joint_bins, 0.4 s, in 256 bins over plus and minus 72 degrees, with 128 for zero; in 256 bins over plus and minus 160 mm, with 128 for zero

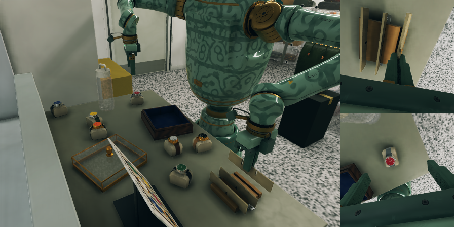R joints 110 59 -114 131 -121 91 -119, 367 -242 176, -1 0 -100, -28 -96 1, 110. L joints 42 95 -66 122 95 -70 -39, 307 450 83, 2 0 -100, -100 0 -2, 3. Torso joints 313. Base. Camera 783 761 539, -47 -73 -49, -85 52 3

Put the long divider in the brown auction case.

128 128 128 128 128 128 128 255 135 119 145 143 144 95 155 0 128 128 128 128
